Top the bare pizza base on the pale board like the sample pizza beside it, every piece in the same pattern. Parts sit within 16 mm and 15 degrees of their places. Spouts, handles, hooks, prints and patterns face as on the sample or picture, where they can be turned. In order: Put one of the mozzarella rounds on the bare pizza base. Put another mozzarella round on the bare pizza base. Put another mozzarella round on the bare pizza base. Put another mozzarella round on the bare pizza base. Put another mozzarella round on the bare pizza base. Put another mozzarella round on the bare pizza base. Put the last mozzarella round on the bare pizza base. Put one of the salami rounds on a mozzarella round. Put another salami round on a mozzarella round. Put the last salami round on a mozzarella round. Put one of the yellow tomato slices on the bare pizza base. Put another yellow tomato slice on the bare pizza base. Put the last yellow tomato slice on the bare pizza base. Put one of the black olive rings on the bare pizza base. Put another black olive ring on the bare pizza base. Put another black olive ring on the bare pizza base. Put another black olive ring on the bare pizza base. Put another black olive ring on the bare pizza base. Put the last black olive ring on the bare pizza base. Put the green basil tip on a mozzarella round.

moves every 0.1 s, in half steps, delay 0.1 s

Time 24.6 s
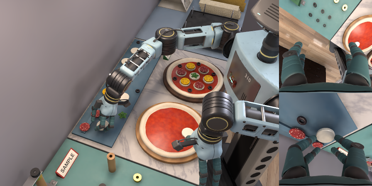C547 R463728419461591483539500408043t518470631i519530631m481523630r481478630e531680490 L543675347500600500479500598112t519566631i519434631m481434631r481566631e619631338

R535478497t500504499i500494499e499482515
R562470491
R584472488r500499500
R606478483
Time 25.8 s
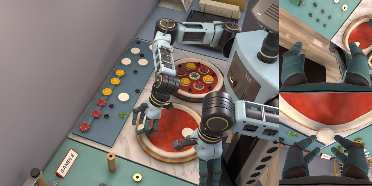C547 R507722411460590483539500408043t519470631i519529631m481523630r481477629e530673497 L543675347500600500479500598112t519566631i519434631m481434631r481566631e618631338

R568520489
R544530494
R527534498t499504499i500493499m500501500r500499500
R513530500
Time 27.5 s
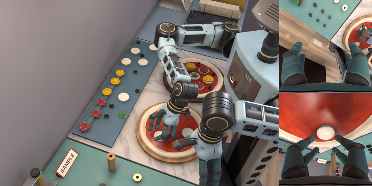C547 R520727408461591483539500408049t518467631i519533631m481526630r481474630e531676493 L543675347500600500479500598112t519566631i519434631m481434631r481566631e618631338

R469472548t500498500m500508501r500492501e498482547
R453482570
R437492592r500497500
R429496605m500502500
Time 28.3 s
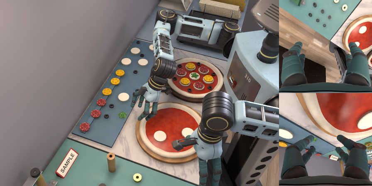C547 R502723434461591483539499408056t518464631i519536631m481536631r481464631e532675517 L543675348500600500479500598112t519566631i519434631m481434631r481566631e618632338

R421504614e530508581
R425516608e531510570
R436526594e526516555
R448534580e522518541
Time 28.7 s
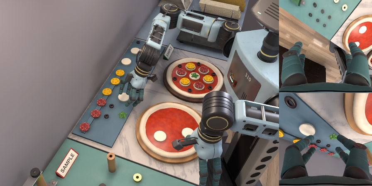C547 R490724452461591483539499408056t518464631i519536631m481536631r481464631e537676532 L543675348500600500479500598112t519566631i519434631m481434631r481566631e619631338

R462532558e518512530
R475528540
R486520523
hold
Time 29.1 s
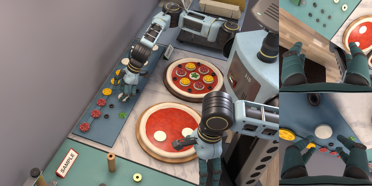C547 R483729461461591483539499408056t518464631i519536631m481536631r481464631e541678538 L543675348500600500479500598112t519566631i519434631m481434631r481566631e618631338

R500504506
hold
hold
hold
R502512499
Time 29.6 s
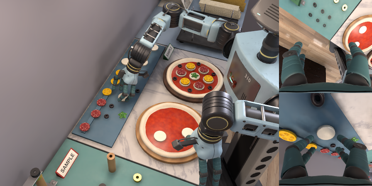C547 R483730462461591483539500408056t518464631i519536631m481536631r481464631e541679539 L543675348500600500479500598112t519566631i519434631m481434631r481566631e618632338

R502522499
R503522501
R503514501
hold
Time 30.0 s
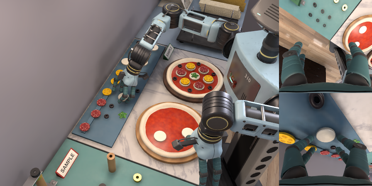C547 R483733462461591483539500408056t518464631i519536631m481536631r481464631e541680539 L543675348500600500479500598112t519566631i519434631m481434631r481566631e618632338

hold
hold
Rt501505500i500495500m500495500r500505500
hold
Rm500495500r500505500
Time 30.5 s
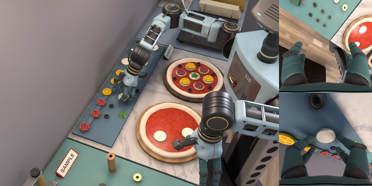C547 R483733462461590483539500408055t518465631i519536631m481534631r481465631e541680539 L543675348500600500479500598112t519566631i519434631m481434631r481566631e618632338

Rt500505500i500495500m500495500r500505500
Rt500505500i500495500m500495500r500505500
Rt500505500i500495500m500495500r500505500
Rt500505500i500495500
Rt500501500i500499500
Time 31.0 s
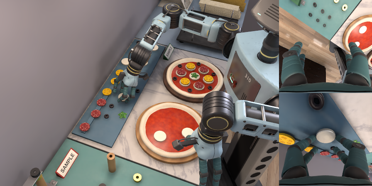C547 R483733462461591483539500408047t518469631i519533631m481528631r481472631e541680539 L543675348500600500479500598112t519566631i519434631m481434631r481566631e618632338

Rt500503499i500494499m500496499r500504499
Rt500504499i500492499m500494499r500506499
Rt500505500m500494499r500506499
R501504502t500505500i500492499m500495499r500505499
R501502502i500491498
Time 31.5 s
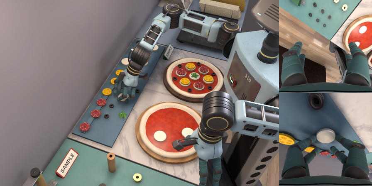C547 R483733462461591483539500408044t518471631i519532631m481522630r481478630e541680539 L543675348500600500479500598112t519566631i519434631m481434631r481566631e618632338

R501498502
R501490502t500506499i500491499m500498500r500502500
R501474502
R500462500t500505499i500493499m500499500r500501500
R502466499t500504499m500501500r500499500
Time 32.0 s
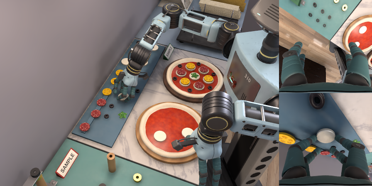C547 R483732462461591483539500408043t518472631i519531631m481519630r481481630e541680539 L543675348500600500479500598112t519566631i519434631m481434631r481566631e618632338

hold
Ri500494499m500502500r500498500
R503498501
Ri500493499
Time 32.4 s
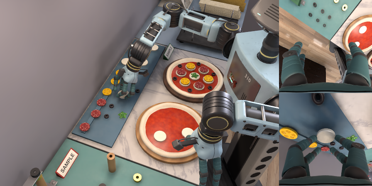C547 R483728462461591483539500408043t518472631i519531631m481520630r481480630e541678539 L543675348500600500479500598112t519566631i519434631m481434631r481566631e618632338

hold
R507492496r500501500
R516482484m500499500
R531474467
R550472446
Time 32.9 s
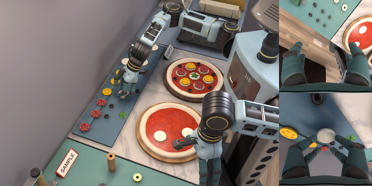C547 R483727462461591483539500408043t518472631i519531631m481521630r481480630e541678539 L543675348500600500479500598112t519566631i519434631m481434631r481566631e618632338

R565476429
R579482414
R588488407e470482434
R590494402
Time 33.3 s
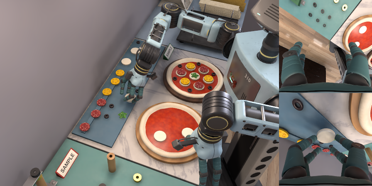C547 R492723451461590483539500408043t518472631i519531631m481520630r481480630e538676533 L543675348500600500479500598112t519566631i519434631m481434631r481566631e618632338

R590498402
R592500401
R593500403
R593498403
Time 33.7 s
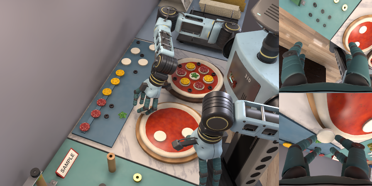C547 R507723435461590484539500408043t518472631i519531631m481520630r481480630e533674520 L543675348500600500479500598112t519566631i519434631m481434631r481566631e618631338

R592498401
R590498402
R588500407e502490390
R581500413
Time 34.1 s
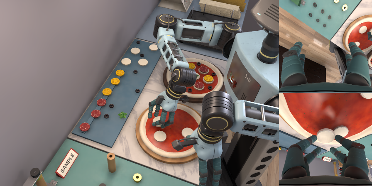C547 R521723418461591484539500408043t518472631i519531631m481520630r481480630e530673503 L543675348500600500479500598112t519566631i519434631m481434631r481566631e618631338

R569504427
R556512444
R538524462
R523532480
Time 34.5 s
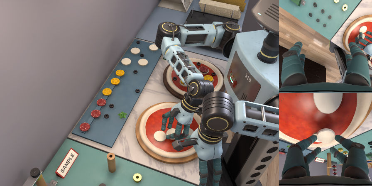C547 R533723405461591484539500408043t518472631i519531631m481520630r481480630e532672487 L543675347500600500479500598112t519566631i519434631m481434631r481566631e618631338

R512532492
R506528498
R504518501
R503510501
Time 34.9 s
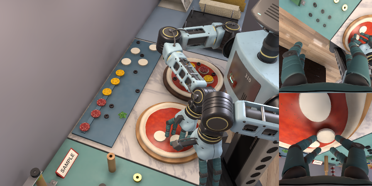C547 R536728402461591483539500408043t518472631i519531631m481520630r481480630e532675484 L543675348500600500479500598112t519566631i519434631m481434631r481566631e618631338

hold
hold
hold
R501492502t500503499i499495499
R501484502t500501500i500498500
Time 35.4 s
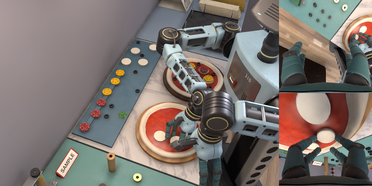C547 R536730402461591483539500408043t518472631i519531631m481520630r481480630e532675483 L543675347500600500479500598112t519566631i519434631m481434631r481566631e618631338

R501474504t500499500i500501500m500501500r500499500
R501468508t500497500i500503500m500504500r500496500
R494466521500504500500t500495500i500505500m500506500r500494500
R485468538500510500500t500492500i500508500m500514501r500486501
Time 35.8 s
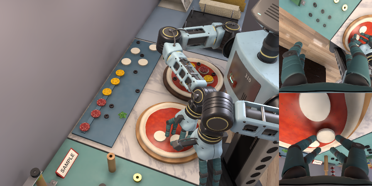C547 R536727402461591483539500408046t518470631i519532631m481521630r481479630e532674484 L543675347500600500479500598112t519566631i519434631m481434631r481566631e618631338

R473478565500516500500t500495500i500503500m500513501r500487501
R462488590500520500500
R453496610500522500500m500506500e491494595
R449498622500522500500m500503500r500497500
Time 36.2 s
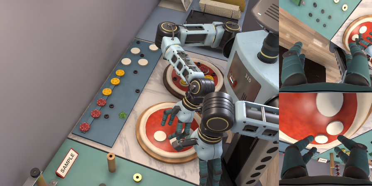C547 R532723411460591486533499405057t518464631i519537631m481533631r481466631e531673492 L543675347500600500479500598112t519566631i519434631m481434631r481566631e618631338

R449500628502522499500
R447500630502522499500
R445500631502522499500
R445500631503522501500
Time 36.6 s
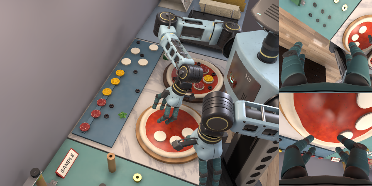C547 R524723430459591490521499402057t518464631i519537631m481536631r481464631e531673511 L543675348500600500479500598112t519566631i519434631m481434631r481566631e618631338

R445500631503522501500
R445500631503522501500e546502611
R445500631502524499500
R445500631500524500500
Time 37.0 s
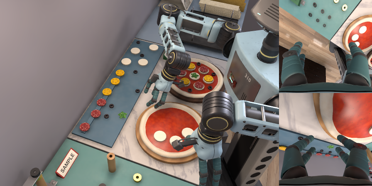C547 R515723451458591496509499400057t518464631i519537631m481536631r481464631e537674530 L543675348500600500479500598112t519566631i519434631m481434631r481566631e618631338

R447500630500522500500
R447500630500522500500
R447498630502522499500
R447498628503522501500
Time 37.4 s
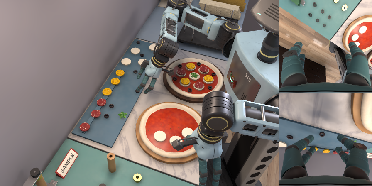C547 R506723473458591500497499400057t518464631i519537631m481536631r481464631e547676547 L543675348500600500479500598112t519566631i519434631m481434631r481566631e618631338

R447500628503522501500
R447500628503522501500
R447500628500522500500
R447500628500522500500
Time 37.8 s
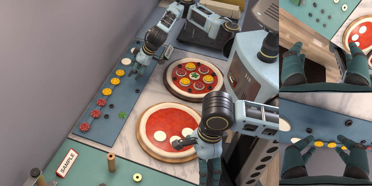C547 R497723494458591506485499401057t518464631i519537631m481536631r481464631e558678557 L543675348500600500479500598112t519566631i519434631m481434631r481566631e618631338

R451510621500522500500
R454520611503522501500
R463530594503522501500
R469532575503520501500
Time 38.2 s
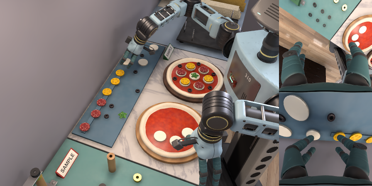C547 R488724514460591511473499404057t518464631i519537631m481536631r481464631e565679561 L543675348500600500479500598112t519566631i519434631m481434631r481566631e618631338

R481532552503516501500
R488524533501510502500
R495516516
hold
